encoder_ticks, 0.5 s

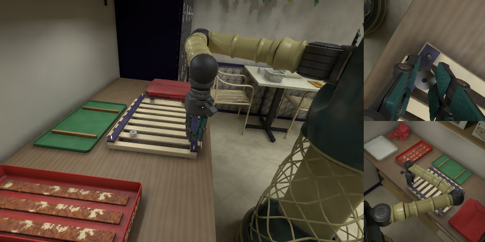R joints 95 82 82 130 88 88 -12, 526 -404 90, 0 -1 -100, 86 -51 0, 23. Torso joints 634. Base. Camera 971 -38 457, -62 -61 -49, -73 68 8
3126,2983,2983,3525,3053,3044,1916,23,634,0,0,2048

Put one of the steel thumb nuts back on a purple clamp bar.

3127,2980,2982,3523,3053,3043,1917,17,634,0,0,2048
